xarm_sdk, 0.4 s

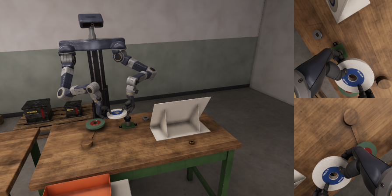R 468 62 151, -15 76 -64, 13 -62 -77, 16, tips 15 33 123, 24 64 125, 7 64 125, -10 43 56, -22 41 51. L 444 170 151, 15 -76 -63, 13 -62 77, 17, tips 14 -33 123, 23 -65 124, 6 -65 125, -10 -42 56, -22 -42 51. Base. Camera 1738 47 782, -90 21 -38, 24 97 -3
right.set_servo_cartesian([467.7, 61.9, 151.3, -129.5, -0.2, 11.4])
right.set_gripper_position(143)
right.move_thumb(15.0, 33.2, 122.8)
right.move_index(24.0, 64.5, 124.8)
right.move_middle(7.2, 64.3, 125.0)
right.move_ring(-10.0, 42.9, 55.9)
right.move_little(-21.8, 41.3, 50.7)
left.set_servo_cartesian([444.4, 169.5, 150.6, 129.2, 0.0, 11.4])
left.set_gripper_position(146)
left.move_thumb(14.3, -33.1, 122.9)
left.move_index(23.0, -64.7, 124.5)
left.move_middle(5.6, -64.6, 124.8)
left.move_ring(-9.7, -42.2, 56.0)
left.move_little(-22.1, -41.7, 50.6)
base.move(0.0, 0.0, 0.0)

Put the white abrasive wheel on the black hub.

right.set_servo_cartesian([433.3, 130.6, 143.7, -130.1, -0.2, 14.4])
right.set_gripper_position(11)
right.move_thumb(18.4, 58.4, 111.7)
right.move_index(21.5, 48.7, 119.8)
right.move_middle(5.5, 48.9, 117.5)
right.move_ring(-10.1, 43.2, 55.8)
right.move_little(-21.1, 40.5, 51.4)
left.set_servo_cartesian([403.9, 237.5, 142.7, 129.8, 0.3, 14.3])
left.set_gripper_position(14)
left.move_thumb(18.0, -58.9, 112.0)
left.move_index(21.2, -49.0, 119.5)
left.move_middle(5.2, -49.6, 117.5)
left.move_ring(-9.8, -42.0, 56.3)
left.move_little(-21.7, -41.8, 50.9)
base.move(-0.2, 0.1, 0.0)
